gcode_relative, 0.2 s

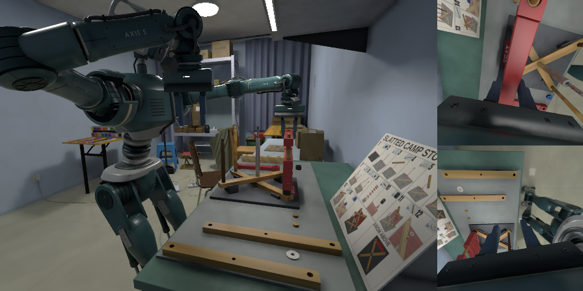R 377 -281 336, -6 18 -98, -97 -24 2, 43. L 608 123 242, 0 -1 -100, -100 0 0, 31. Base. Camera 607 -764 375, -31 93 -19, 95 31 -3

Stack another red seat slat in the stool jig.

T2 G91 G1 X0.0 Y-0.3 Z-1.0 A0.0 B0.0 C0.0 S0.0
